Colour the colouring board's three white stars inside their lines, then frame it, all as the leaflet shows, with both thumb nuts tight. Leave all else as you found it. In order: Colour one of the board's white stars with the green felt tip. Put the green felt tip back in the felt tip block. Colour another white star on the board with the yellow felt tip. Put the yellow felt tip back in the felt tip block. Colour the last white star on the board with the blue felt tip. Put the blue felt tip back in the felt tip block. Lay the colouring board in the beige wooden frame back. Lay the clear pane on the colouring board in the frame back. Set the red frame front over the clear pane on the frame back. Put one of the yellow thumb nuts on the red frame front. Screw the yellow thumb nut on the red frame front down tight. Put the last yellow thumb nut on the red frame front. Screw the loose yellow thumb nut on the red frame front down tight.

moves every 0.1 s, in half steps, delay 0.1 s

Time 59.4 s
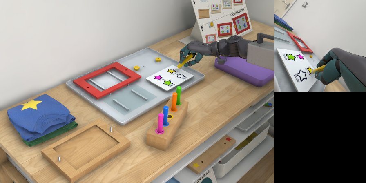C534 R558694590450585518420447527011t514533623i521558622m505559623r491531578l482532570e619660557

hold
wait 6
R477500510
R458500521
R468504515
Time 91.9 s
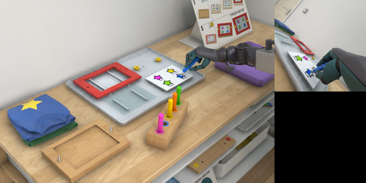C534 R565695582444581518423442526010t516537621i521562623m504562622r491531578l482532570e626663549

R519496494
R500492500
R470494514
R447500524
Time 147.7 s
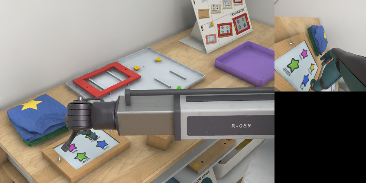C534 R466690468538584538429500570076t516501623i520597621m504586624r487579622l473569606e493642430

Rm500513499r502514497l500520494
Rr501509498l501508496
R500498509499500502500t500503500i500496501m500495500r500502498l501501499
R502496522496500507500m500495500r500498499l500498501
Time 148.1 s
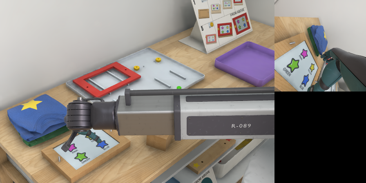C534 R466690468538584538429500570093t515491622i521603619m504604623r488604620l472600599e493642430

R503494538494498515500t500504500m500495500l500499501
R505492550491498522500t500504500m500498500r500496500
R507492560491498527500t499504500m500498500l500499500
R508492572489496530500l500497501
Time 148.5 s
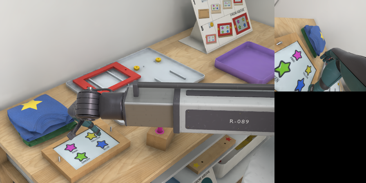C534 R466688476527590534428495570087t516496622i521599620m504598623r488599620l472598600e498640438

R508492579489496535500t499500500i500497501r500499500l500498501
R510492584489496535500t500501500l500497502
R513494592491496534500
R515498600494496533500l500501500
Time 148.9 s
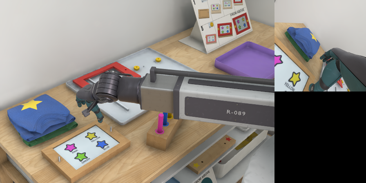C534 R467687493503596526429484568084t515498622i521596621m504597623r488597620l472595602e509639454

R516502603494496529500l500501499
R517502606497498523500
R515504605499500515500
R515508605499500506500
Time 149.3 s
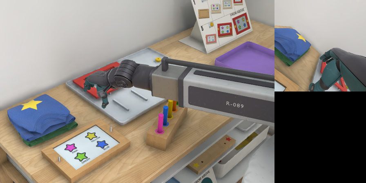C534 R469687515484596522432473568083t515499622i521596621m504597623r488597620l472595601e519642474

R516510603497500501500
R515510605494502495500
R513510604492502489500
R511512605489502487500
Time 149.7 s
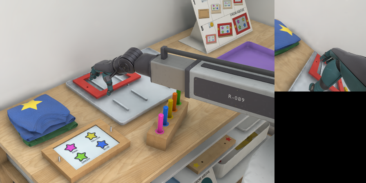C534 R472689537485597519432476569083t515499622i521596621m504597623r488597620l472595601e521644494

R509512604485502485500
R508512601481500485500
R507512594482500486500
R505512581483500489500
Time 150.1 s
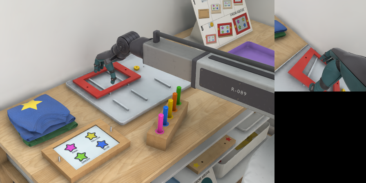C534 R474692559496600507430493571083t515499622i521596621m504597623r488597620l472595601e516642519

R502508564487502491500
R503506547490502493500
R502504530493500496500
R502500514
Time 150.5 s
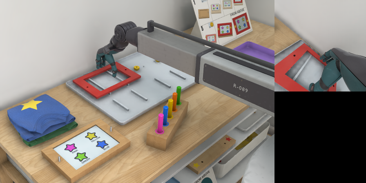C534 R475694572503600497431504572083t515499622i521596621m504597623r488597620l472595601e512641537

R501500503
hold
hold
hold
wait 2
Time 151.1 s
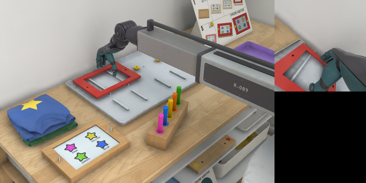C534 R475694572503600496431504572083t515499622i521596621m504597623r488597620l472595601e512641539

R500500500
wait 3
R499518502
R500536504
R500540504503502499500
R500536504
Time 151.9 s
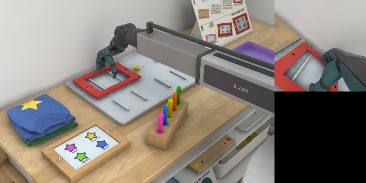C534 R475698573503600496431505572083t515499622i521596621m504597623r488597620l472595601e512644539

R499528502500500500500
R500520500
R500512500
hold
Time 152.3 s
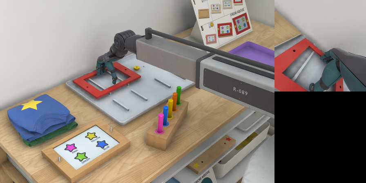C534 R474704573503600497431504572083t515499622i521596621m504597623r488597620l472595601e511649539

hold
R502500501
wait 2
Rt500495500i500505499m500505500r500505500l500504498
Rt500491500i500508498m500508500r500508500l500506497
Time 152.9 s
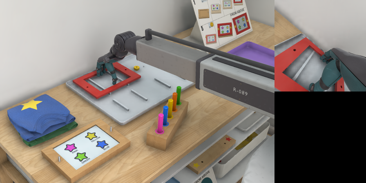C534 R474705573503600497431504572083t515499622i521596621m504597623r488598620l472596601e511650539

hold
Rt500492499m500506500r500505499
Rt501490498m500506499r500505498
Rt501488497i500503499m500507499
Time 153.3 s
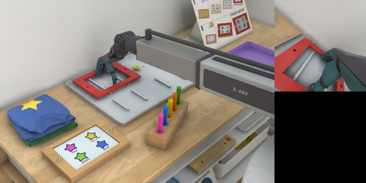C534 R474705573503600497431504572089t514498624i521602620m504601624r488602621l472601598e511650539

Rt501487497r499506498
Rt502485496m499508498
Rt502484496i500503499m499509498r499507498
Rt502482495i499504499
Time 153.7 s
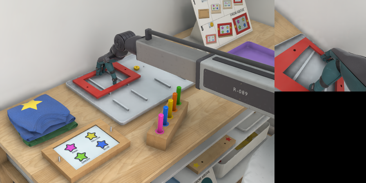C534 R474705573503600497431504572089t514498624i521602620m504602624r488603621l472601598e511650539

Rt502480495m499510498r499508497
R500494500t503479494m499510497
R500482500t503477493i500504498m499511497r499509496
R500468500t503475492
R501452498t503474491i500505498m499512497r499510495
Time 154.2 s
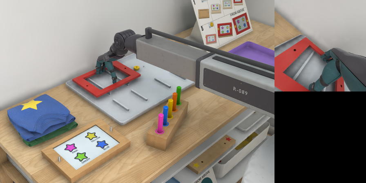C534 R474702573503600497431504572089t514498624i521602619m504602623r488603621l472601598e511648539

R500450479t503472490m499513496
R497460449t506472489r499511495
R495472427t505473490m499514496r499512494
R495478419t504475490m499515496
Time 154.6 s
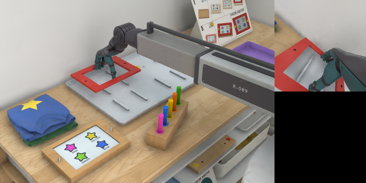C534 R474693565503600497431504572089t515498625i521602619m504601623r488602621l472601598e512641534

R493484415t505476491i500506498m499516496r499513494
R493486415t503478491m499516496
R493488415t506478492i500505498m499516496r499512495
R494488413t503478492
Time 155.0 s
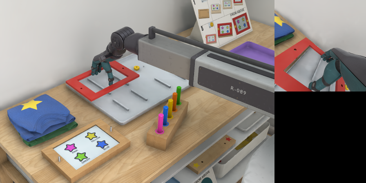C534 R473690547503600498431504572089t516501624i521605619m504605623r488605619l472601598e512637517

R495490414499498502500t503479493
R494492416t499479493
R493492415t501478494i500501500
R493494415t499477494r499509497
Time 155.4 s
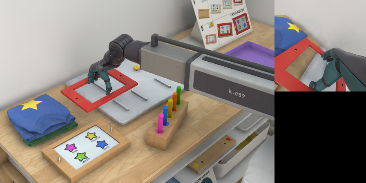C534 R471688527502600498430503572089t516503622i521607618m504607623r488607618l472601598e513636499

R493496415t502476494i501500500m499511496
R492498417497498501500t500476494i501499500r499507498
R493498415t501475494
R493500415t503476494i500499500
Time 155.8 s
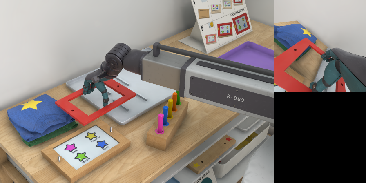C534 R470687508502600497430503571089t514501623i522605618m504605623r488606619l472601598e513635483

R492502417t503476494
R492504417i500499501
R490506416
R490508416
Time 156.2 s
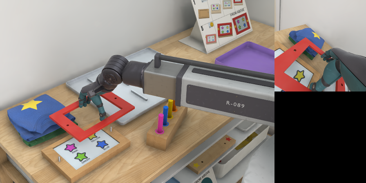C534 R468688489502600497430503571089t513501624i522604619m504605623r488605620l472601598e512635467

R491510418t504477493r498508496
R492510428499498502500
R492510442t503477493
R495508454m498514495
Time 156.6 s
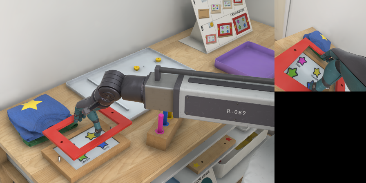C534 R466690472501600497429503571089t514500623i522604619m504604623r488605619l472601598e512637452

R496504473t503477493r498507497
R498500490498500499500t502477493
Rt503477493r499507498
Rm499515496r499507498
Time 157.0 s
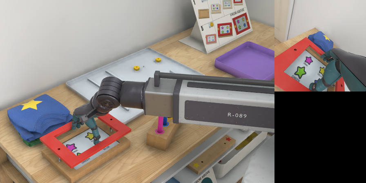C534 R466691467501600497429503571089t514500623i522604619m504604623r487604619l472601598e511638446

Rm499516495r499508497
Rt501478493r499509496
Rt503477493r499510496
Rt503477493m499517495
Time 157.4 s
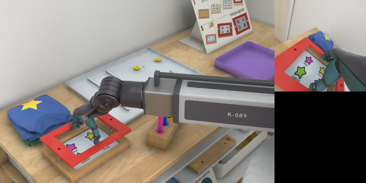C534 R465691467501600496429503571089t514500623i522604619m504604623r487605619l472601598e511638446

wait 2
Rm499516495
Rt504476493
R501498503m499517495r499509496
hold
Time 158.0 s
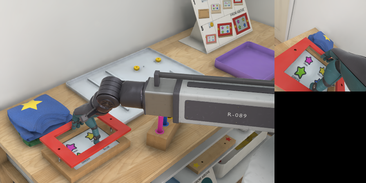C534 R465691467501600496429503571089t514501623i522604619m504605623r487605620l472601598e511638446

hold
hold
R498510504t503476493
R496518503498502499500
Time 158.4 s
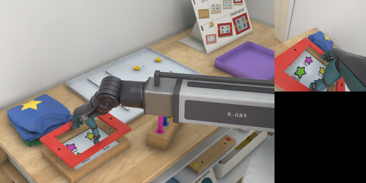C534 R466691467501600496429503571089t514501623i522604619m504605623r487605620l472601598e511638447

R496520503499504497500t501476493
R499518502t502476493
R499512502
Rt504476493
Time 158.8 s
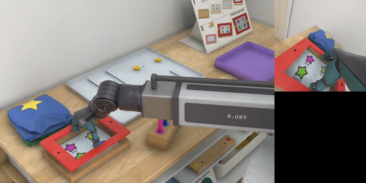C534 R465695467502600496431505572089t513501623i522604619m504605623r487606620l472601598e510641447

Rr500509495
Rt503476493
Rt503476493
Rt504476493
Rr499509495
Rr499509495
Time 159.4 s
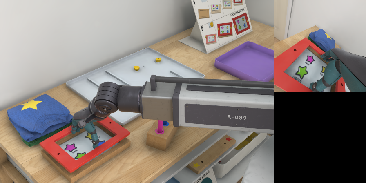C534 R465696467502600496430505572089t514501623i522604619m504605623r488606620l472601598e510641446

R501498503498500499500
R504498502497502501500t502476493
R504498502496502503500t503476493r499506497
R502498501496502503500t502476493
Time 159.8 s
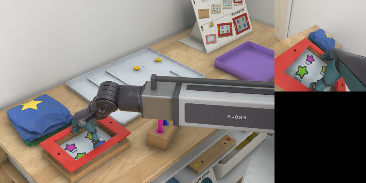C534 R465696467502600495431505572089t514501624i522604619m504605623r488606618l472601598e510641447

Rt503476493r499507497
Rt504476493r499508497
R501500503r499507498
Rt502476493r499506498
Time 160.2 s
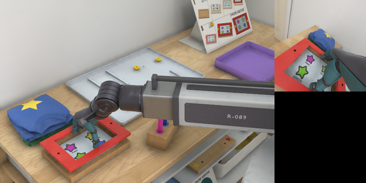C534 R465696467501600494431506573089t514501624i522604619m504605623r488606618l472601598e510641447

Rt503476493r499506498
Rr499505499
Rt503476493m498517494r499504499
Rt503476493r499505499
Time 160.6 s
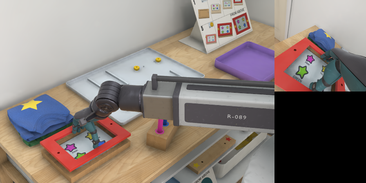C534 R465696467501600494431506573089t514501624i522604619m504605623r487605619l472601598e510641447

Rr499506498
R501500503500498500500
Rr500507497
R499502502
